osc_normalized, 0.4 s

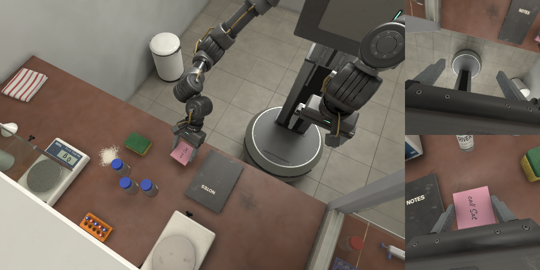R 660 -356 50, 57 -7 -82, -12 -99 0, 75. L 527 13 340, 0 0 -100, 0 -100 0, 110. Camera 919 -80 952, -36 -25 -90, -50 87 -4

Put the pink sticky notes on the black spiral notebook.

[0.080, 0.530, 0.002, 0.003, -0.002, 0.098, -0.22, 0.000, 0.000, 0.000, 0.000, 0.000, 0.000, -1.00]
